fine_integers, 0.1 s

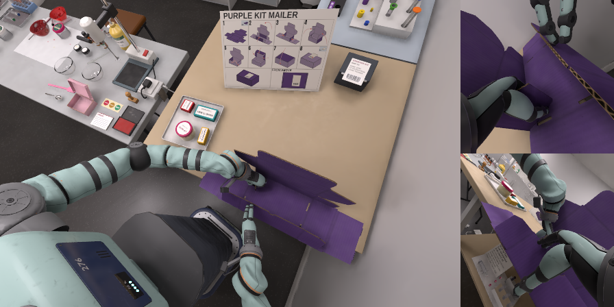R 332 -146 871, 27 20 -94, 77 55 33, 81, tips 13 -11 103, 18 89 104, 3 91 104. L 459 -87 815, 0 0 -100, -43 90 0, 0, tips 16 -30 104, 18 -41 105, 3 -40 104. Base. Camera 346 -177 1623, 17 29 -94, 62 -77 -13
33186,-14572,87092,13545,26245,4527,8060,1279,-1120,10302,1774,8929,10416,317,9144,10438,45904,-8671,81483,-6845,30638,-13,0,1589,-2994,10441,1845,-4091,10514,327,-3998,10444,0,0,0

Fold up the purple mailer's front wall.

35610,-15938,91106,15223,26020,2975,8060,1227,-1091,10251,1784,8896,10429,215,9500,10329,45992,-8526,79904,-6843,30612,-1,11,1359,-3991,10168,1688,-3420,10245,341,-3879,10393,2,-2,-1
